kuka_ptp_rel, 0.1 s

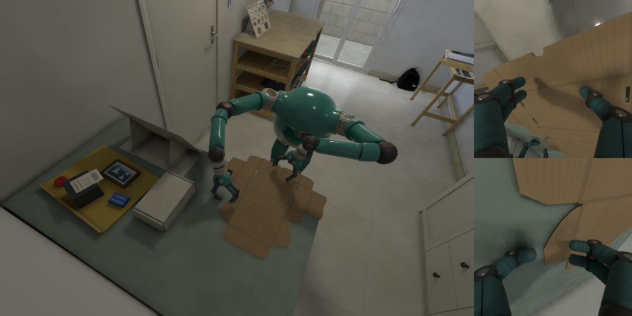R joints 122 58 -88 60 -62 57 113, 744 -158 869, 34 43 -83, -8 90 44, 45, tips 0 -32 130, 12 30 130, -12 30 130. L joints 136 63 -90 120 -78 61 152, 451 14 882, 12 -32 -94, 42 87 -24, 84, tips 0 51 145, 12 -50 147, -12 -50 147. Torso joints 328. Base. Camera 1229 69 1794, -61 -25 -75, -45 89 7

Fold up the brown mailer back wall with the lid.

R: PTP_REL {A1 0.08, A2 -0.15, A3 -0.05, A4 0.08, A5 -0.10, A6 -0.10, A7 0.26}
R: GRIP(45.2)
L: PTP_REL {A1 -0.08, A2 -0.05, A3 -0.06, A4 0.09, A5 -0.19, A6 -0.10, A7 0.14}
L: GRIP(84.7)
